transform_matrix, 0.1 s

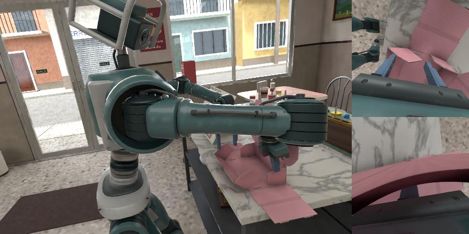R 499 -119 81, 21 2 -98, -13 -99 -5, 0. L 428 118 89, 0 0 -100, 100 0 0, 72. Base. Camera 14 -673 530, 22 93 -30, 96 -26 -11
right matrix: 0.969 -0.125 0.215 0.499 -0.134 -0.991 0.024 -0.119 0.210 -0.051 -0.976 0.081; gripper: 0.000
left matrix: 0.001 1.000 0.003 0.428 1.000 -0.001 0.000 0.118 0.000 0.003 -1.000 0.089; gripper: 0.072
base: 0.000 0.000 0.000

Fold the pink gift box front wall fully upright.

right matrix: 0.970 -0.123 0.207 0.499 -0.129 -0.991 0.017 -0.120 0.204 -0.043 -0.978 0.072
left matrix: 0.001 1.000 0.006 0.450 1.000 -0.001 -0.001 0.117 -0.001 0.006 -1.000 0.086; gripper: 0.071
